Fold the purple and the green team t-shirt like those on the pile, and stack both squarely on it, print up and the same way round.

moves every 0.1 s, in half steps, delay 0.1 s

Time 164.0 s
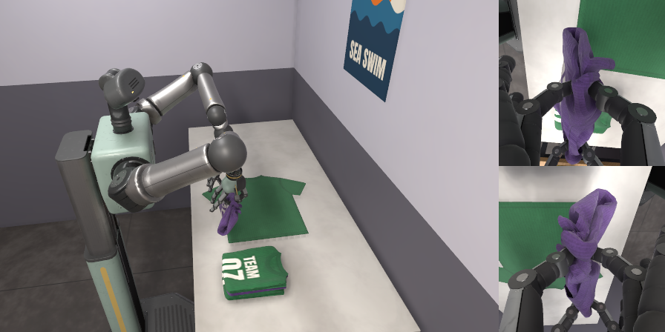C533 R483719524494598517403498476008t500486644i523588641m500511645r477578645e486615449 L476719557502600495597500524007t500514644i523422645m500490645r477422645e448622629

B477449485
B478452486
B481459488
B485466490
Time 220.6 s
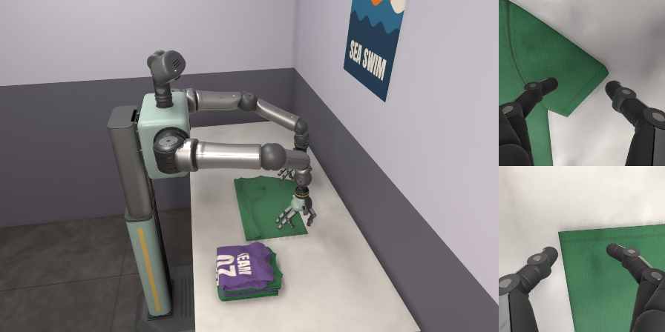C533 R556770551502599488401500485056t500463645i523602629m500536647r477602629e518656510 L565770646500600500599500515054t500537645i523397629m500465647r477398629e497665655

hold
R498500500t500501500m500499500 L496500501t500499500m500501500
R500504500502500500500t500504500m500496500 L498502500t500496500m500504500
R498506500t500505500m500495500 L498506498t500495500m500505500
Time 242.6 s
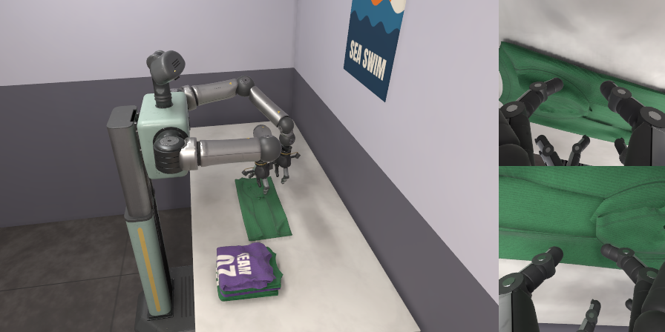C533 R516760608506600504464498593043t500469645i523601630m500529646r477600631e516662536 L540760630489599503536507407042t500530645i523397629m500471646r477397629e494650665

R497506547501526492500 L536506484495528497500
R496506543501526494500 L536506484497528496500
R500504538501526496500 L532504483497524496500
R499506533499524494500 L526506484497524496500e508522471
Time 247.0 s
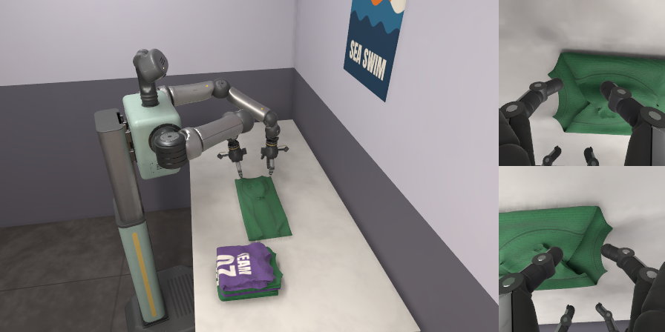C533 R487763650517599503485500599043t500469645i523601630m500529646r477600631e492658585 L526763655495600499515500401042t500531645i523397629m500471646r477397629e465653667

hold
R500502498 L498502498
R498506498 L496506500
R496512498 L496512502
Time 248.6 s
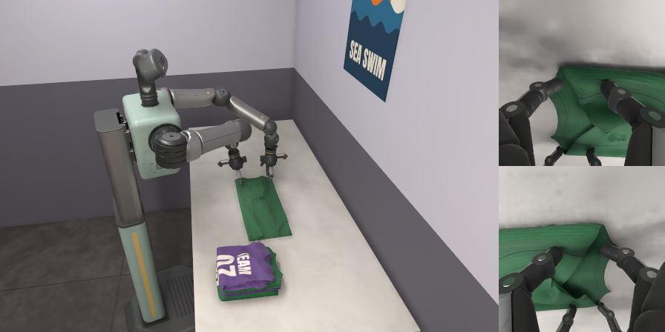C533 R487776650517599503485500599043t500469645i523601630m500529646r477600631e490669586 L525776656495600500514500401042t500531645i523397629m500471646r477397629e465663666

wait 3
R498500498 L498500500
R500502498 L496502500
R500502498 L496504498
R500502498
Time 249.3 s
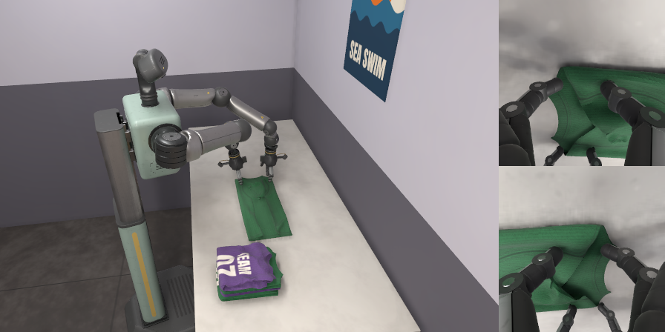C533 R487776650517599503485500599043t500469645i523601630m500529646r477600631e490669586 L525776657495600500514500401042t500531645i523397629m500471646r477397629e465664666

R498502498 L498502496
R500502498 L498504498
R500502498 L498504498
R500504496 L498504498
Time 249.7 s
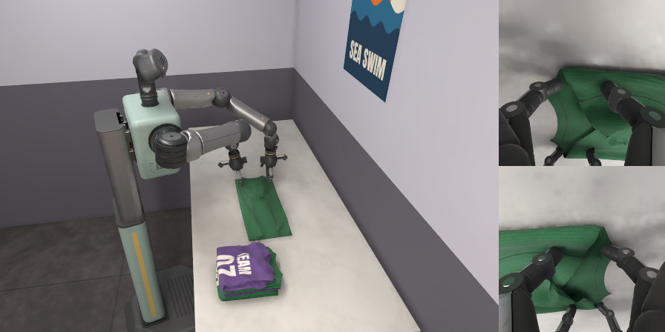C533 R487777650517599503485500599043t500469645i523601630m500529646r477600631e489670586 L525778657495600500514500401042t500531645i523397629m500471646r477397629e465665665

L496504498
R500502498 L496502498
R500504498 L496502498
Rt500501500m500499500r500503498 Lt500499500m500501500
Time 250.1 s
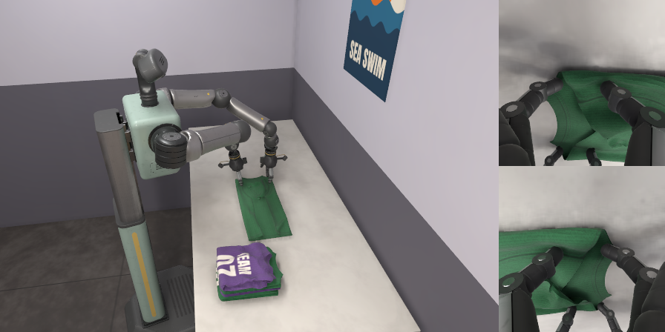C533 R487778650517599503485500599043t500469645i523601630m500529646r477600631e489670586 L525778656495600499514500401042t500530644i523397629m500471646r477397629e465665665

R500504496m500497500 L498504496i500501501m500503500r500501501
R501504494t500505499i500499500m500492498r500500499 L499504494t500495499i500504503m500508498r500504503
R501502492t500508498i500496503m500488497r500495504 L497504494t500492499i500506505m500513497r500506505
R501502492t500509498i500493506m500488497r500494505 L497504492t500492499i500506505m500512497r500506505
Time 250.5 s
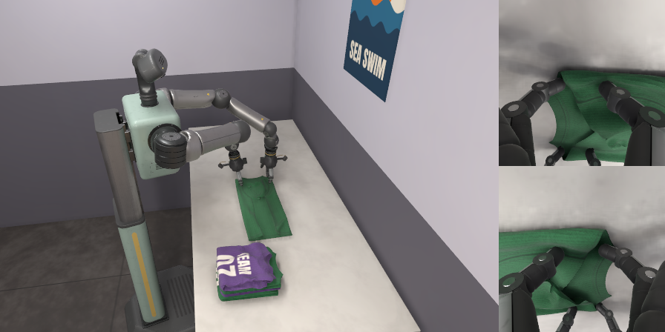C533 R487778650517599502485500599036t500471644i523600632m500525646r477601630e489671586 L525778656495600499514500401035t500528644i523399631m500475646r477399631e465665665

R501502492t500508499i500494505m500491498r500494505 L497502494t500492499i500506505m500509498r500506505
R501502494t500507499i500496503m500493499r500494505 L497502494t500493499i500506505m500507499r500506505
R501502494t500506500i500496502m500495500r500493505 Lt500493499i500507505m500506499r500507505
R499502494t500506500i500497502m500495500r500493504 L497502494i500507504r500507504
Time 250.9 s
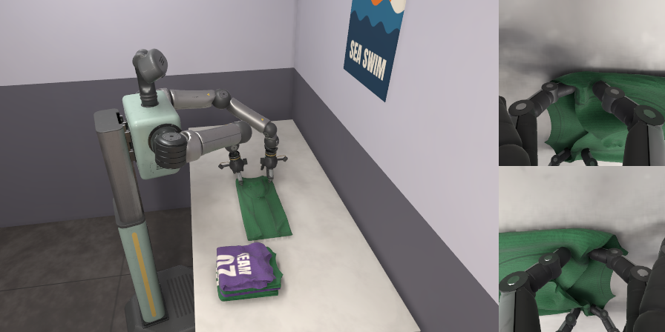C533 R488778649517599503485500599017t500479643i523592638m500514643r477594636e490671585 L525778655495600499514500401016t500520643i523406636m500486643r477406636e465666664

R499502492t500505500i500497502m500496500r500493504 L499502494t500495500i500507504m500504500r500507504
Rt500505500i500495503m500495499r500493504 L499504494t500495500i500507504m500504500r500507504
R501502494t500505500i500496502m500495499r500493504 L497504494t500496500i500507504m500504500r500507504
R501502494r500493504 L497502494t500496500i500507504m500504499r500507504
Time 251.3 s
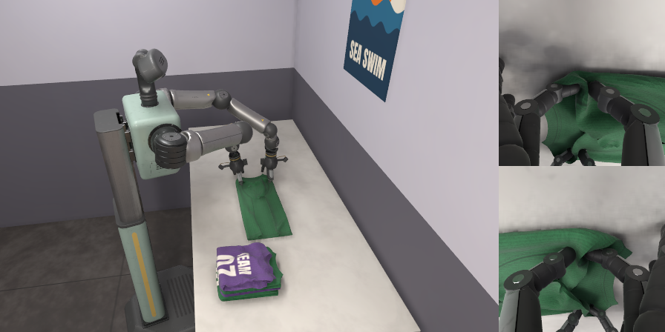C533 R488779648517599503485500599007t500485642i523587641m500509643r477586641e491671584 L526779653495600499514500401007t500515642i523414641m500490643r477414641e466666663

R499502494t500504500i500497501m500496499r500494503 L496502496t500496500i500507503m500505499r500506503
R499502492t500504500i500496502r500495502 L499504494r500505502
R501502492i500495502m500496499 L497504494t500497500m500504499
R501502492t500503500i500495502 L497502494t500497500m500505499
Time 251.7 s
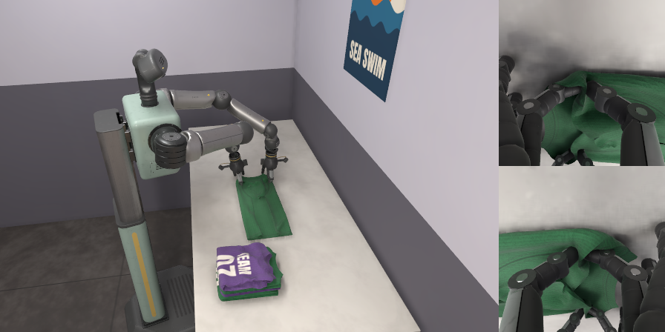C533 R488779646517599503485500599001t500489642i523583643m500508643r477579645e492671583 L526779652495600499514500401001t500511642i523422645m500492643r477421645e466666663

Rt500503500i500496502m500495499 Lt500497500
R501504494i500497501 L496504496
Rm500494498 L496504496t500497500m500506498
Rt500503500m500493498 Lt500496499
Lm500507497
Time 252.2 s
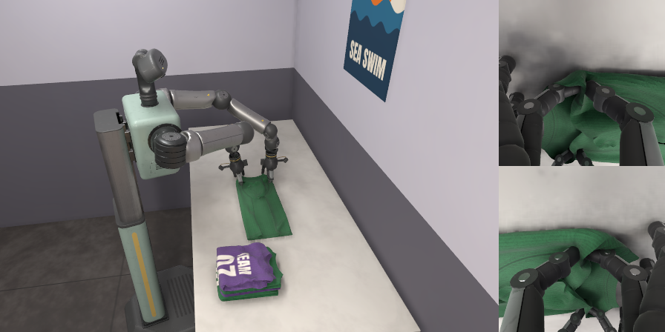C533 R488778646517599503485500599001t500490643i523577645m500509644r477577645e492671583 L526779652495600500515500401001t500510643i523422645m500492644r477423645e466666663

Rt500503499
Rm500492497
R500504496t500504499
Lm500507498
R498500496 L496500496
R499494494 L496494496
R501488494 L498488496
R499482494m500491497 L499480494t500495499m500508497
R497474492 L497472492
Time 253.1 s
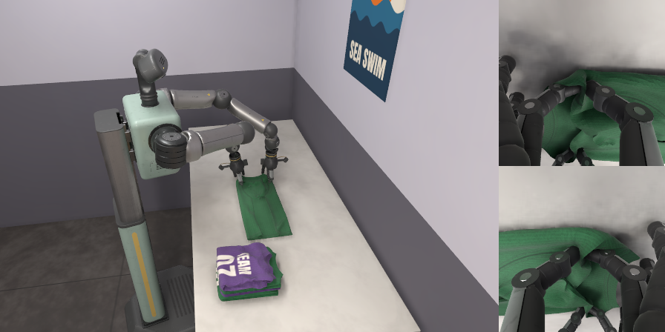C533 R488777645517599503485500599001t500490643i523577645m500508644r477577645e493670582 L526778652495600499514500401001t500511643i523422645m500492644r477423645e466665663

R497470490 L497468490
R499466486t500505498 L499466488t500494498
R499464484m500491496 L499466484m500509497
R502464482 L502464482
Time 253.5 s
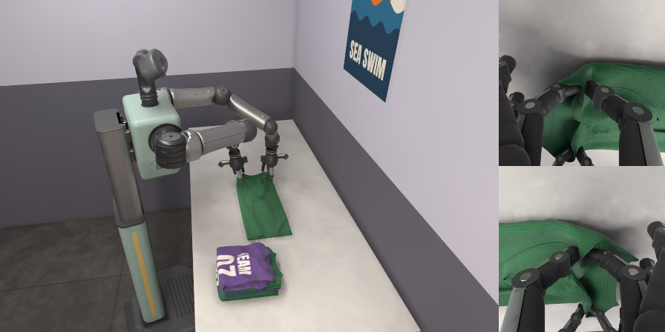C533 R488771644517599503485500599001t500490643i523577645m500508645r477577645e496666580 L526771650495600500514500401001t500511644i523422645m500492645r477423645e466661664

R502466480 L500466482m500509496
R500466480 L500464480m500509496
R502468480 L500468478
R502468480 L502468478
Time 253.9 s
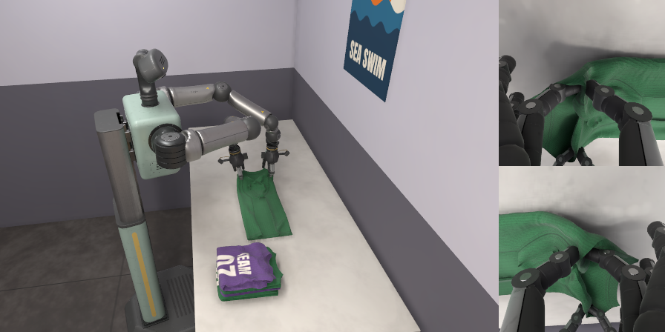C533 R489764640517599503485500599001t500490643i523577645m500508645r477577645e499662576 L526764646495600500514500401001t500511644i523422645m500492645r477423645e466656664

R502470476e513476485 L500470478500500502500
R502472478e509464489 L500472478e505500486
R502474478e505460492 L500472478e505490486
R500480480e507470489 L500478482
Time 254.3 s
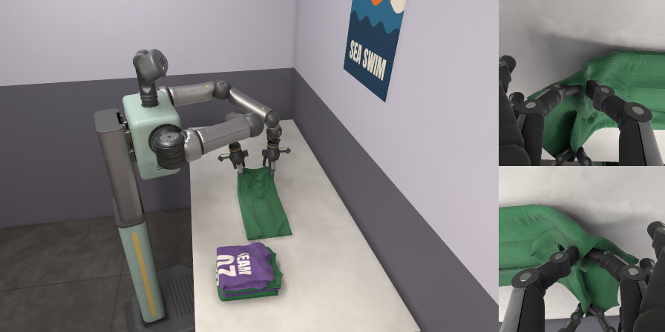C533 R489758636517599503485499599001t500490643i523577645m500508645r477577645e502655573 L527758642495600499515500401001t500511644i523422645m500492645r477423645e467653662

R499482484 L499482484
R499488488 L499488486
R501492492 L499492490
R499494494
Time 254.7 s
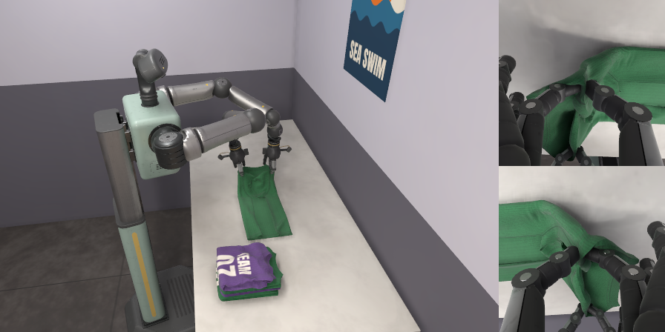C533 R490754632517599503485500599001t500490643i523577645m500508645r477577645e504651571 L528754638494600500515500401001t500511644i523422645m500492645r477423645e467650661

hold
hold
hold
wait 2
L498498500
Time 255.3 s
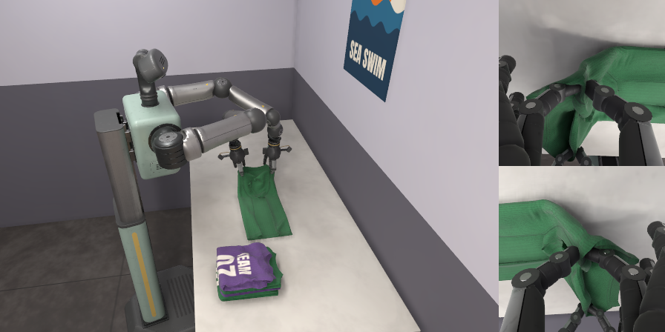C533 R490754632517599503485500599001t500490643i523577645m500508645r477577645e504650570 L528754638494600499515500401001t500511644i523422645m500492645r477423645e467650660

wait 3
B499497500
B497489500
B494476500
B491464501
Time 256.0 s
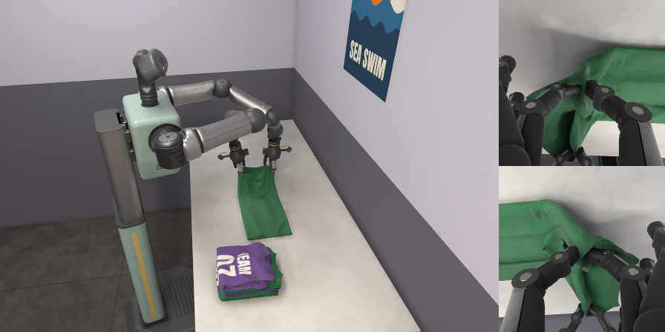C533 R490754631517599502485500599001t500490643i523577645m500508645r477577645e504650568 L528754637494600499515500401001t500511644i523422645m500492645r477423645e468650658

B489453501
B487446500
B485441500
B484439500
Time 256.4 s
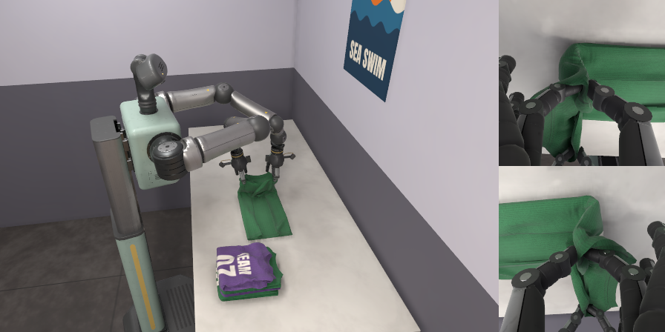C533 R493753611517599503485500599001t500490643i523577645m500508645r477577645e508650549 L531754617494600500515500401001t500511644i523422645m500492645r477423645e471650639

B485440501
B486443500
B487448500
B488455500
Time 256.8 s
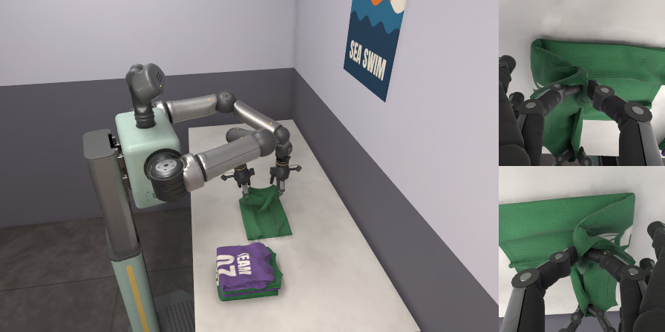C533 R497753584517599503485500599001t500490643i523577645m500508645r477577645e511650523 L535754590495600500515500401001t500511644i523422645m500492645r477423645e475650613

B491465500
B494476500
B497489500
hold
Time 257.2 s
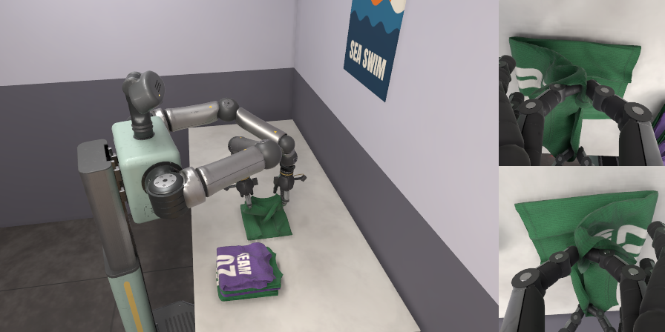C533 R500753567517599503485499599001t500490643i523577645m500508645r477577645e514650506 L538754573494600500515501401001t500511644i523422645m500492645r477423645e477650596

hold
hold
hold
hold
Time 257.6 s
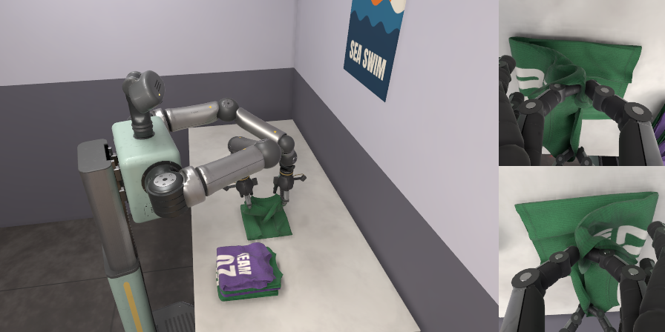C533 R499754568517599503485500599001t500490643i523577645m500508645r477577645e514650506 L537754574494600499515500401001t500511644i523422645m500492645r477423645e477650596

hold
hold
hold
hold
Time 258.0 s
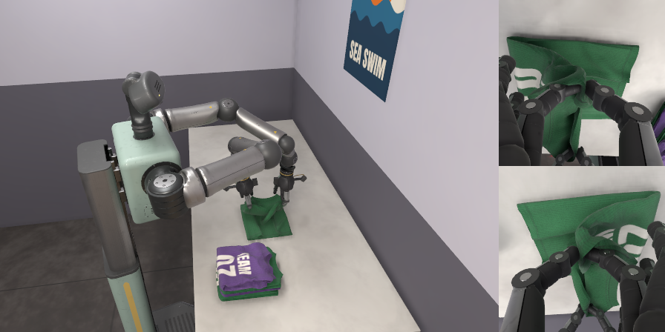C533 R500754567517599503485500599001t500490643i523577645m500508645r477577645e514650505 L538754573494600500515500401001t500511644i523422645m500492645r477423645e477650595

hold
R498500496 L499500494
R499504492 L499504492
R499508488 L499508488
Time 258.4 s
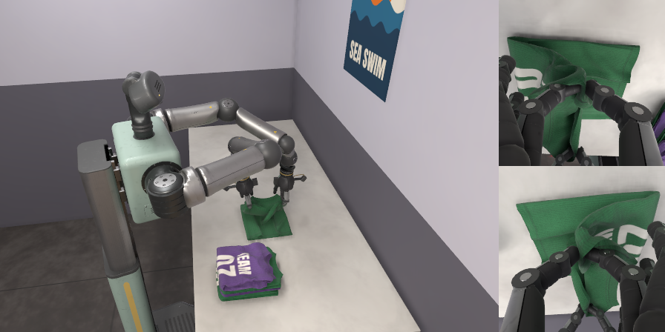C533 R500754567517599503485500599001t500490643i523577645m500508645r477577645e514650505 L538754573494600499515500401001t500511644i523422645m500492645r477423645e477650595

R499512486 L499510486
R502516484 L500514484
R502520480 L500520480
R502522480 L500522480
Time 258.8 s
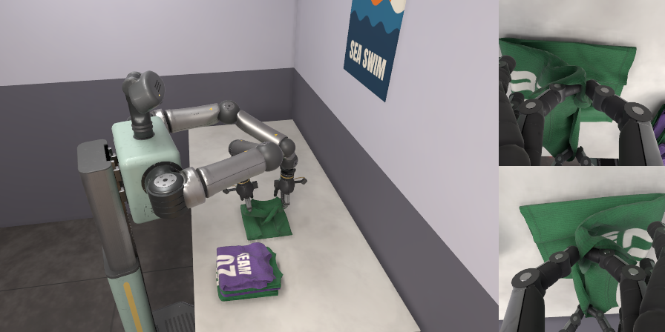C533 R500757564517599503485500599001t500490643i523577645m500508645r477577645e515652504 L538757571494600499515500401001t500511644i523422645m500492645r477423645e478652593

R500524480 L502522480
R502524482 L500524480
R502524482 L500526482
R500526484 L500524484
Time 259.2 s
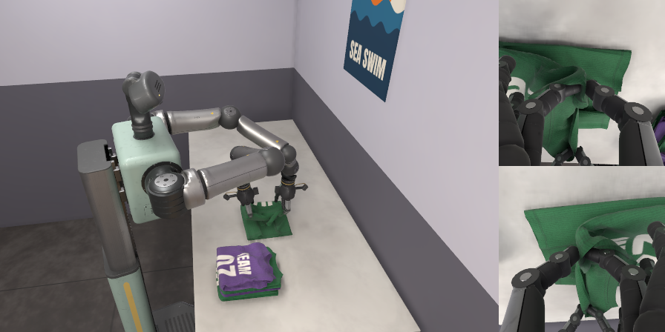C533 R500762560517599503485500599001t500490643i523577645m500508645r477577645e517655501 L539762567494600500515500401001t500511644i523422645m500492645r477423645e479656589

R499526486 L499526486
R501526488 L499526488
R501524488 L499524488
R499522490 L499520490
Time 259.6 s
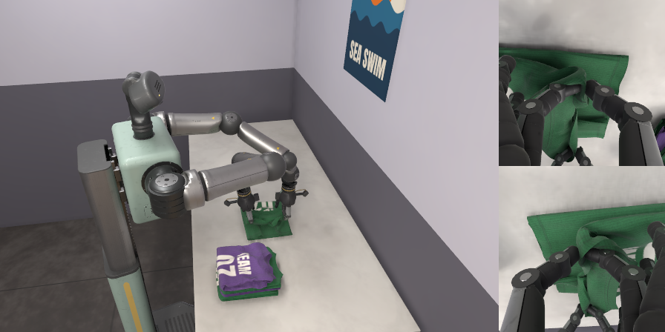C533 R501768558517599503485500599001t500490643i523577645m500508645r477577645e517659500 L539768564494600500515500401001t500511644i523422645m500492645r477423645e480661585

R499518492 L499516492
R498512496 L496512496
R498508498 L496508498
hold
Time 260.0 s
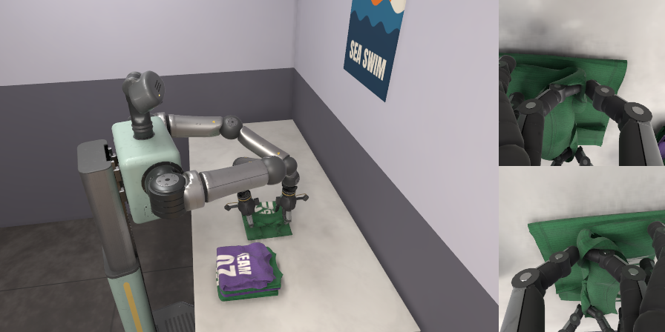C533 R501772556517599503485500599001t500490643i523577645m500508645r477577645e518662499 L540772562494600500515500401001t500511644i523422645m500492645r477423645e481664582

R498500498
hold
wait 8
R498498496e500492502 L498498498
R499498494e500496500 L499498494
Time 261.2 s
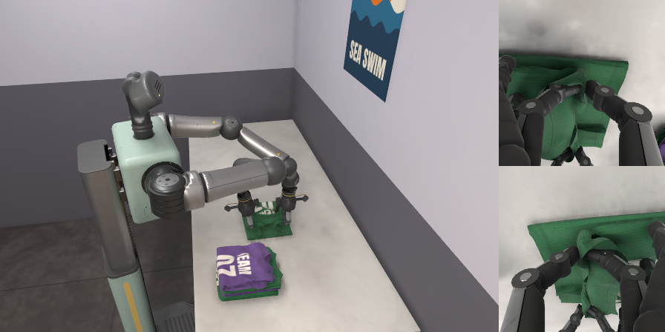C533 R501773556517599503485500599001t500490643i523577645m500508645r477577645e518663499 L540773562494600500515500401001t500511644i523422645m500492645r477423645e481664582

R497498492e503502494 L499498490
R497498488e505502490 L501500488
R497500488e505498492 L501500488
R497498490i500501500 L499498490
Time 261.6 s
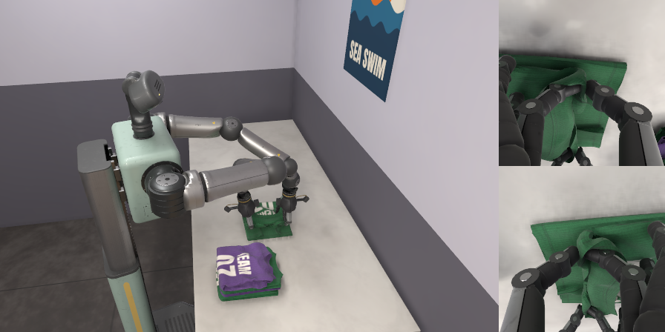C533 R501773554517599503485500599001t500490643i523577645m500508645r477577645e518662498 L540773560494600499515500401001t500511644i523422645m500492645r477423645e481665580

R497498492t500502499i500507497m500495498r500507497 L499496494t500497499i500493497m500505498r500493497
R499496494t500499500i500514493m500501500r500514492 L498496496t500501500i500486493m500499500r500483491
Rt500492502i500517490m500508502r500521487 L496496496t500507501i500482489m500492501r500481489
R498496496t500495502m500506502 L497496494t500504501m500495502r500484490
